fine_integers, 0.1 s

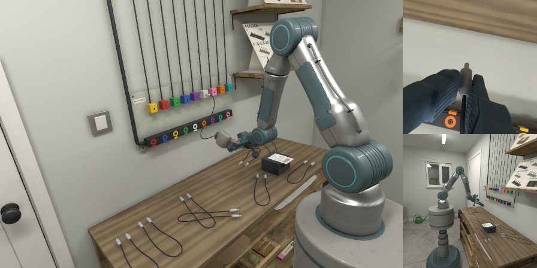R 585 -173 225, 84 -18 -51, 23 97 4, 12. Base. Camera -93 688 716, 67 -66 -35, -72 -68 -9
58485,-17255,22491,2693,20913,-1025,1195,0,0,0

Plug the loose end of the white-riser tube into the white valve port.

61637,-16854,23650,2077,19187,-798,0,-3,1,0
